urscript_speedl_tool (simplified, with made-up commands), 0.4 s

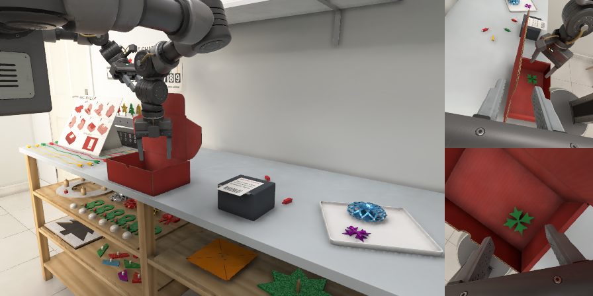R -215 237 919, -3 99 16, 98 -1 22, 75. L -311 29 1118, 60 64 -48, -62 -1 -79, 40. Base. Camera 1149, 0 22 97, 100 -1 0

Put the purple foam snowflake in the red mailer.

right: speedl(in_tool([-0.162, 0.138, -0.056, -0.07, 0.05, 0.43]), a=5)
right: rq_move(81)
left: speedl(in_tool([0.000, 0.000, 0.000, 0.00, 0.00, 0.00]), a=5)
left: rq_move(162)
set_base([0.000, 0.000, 0.000])
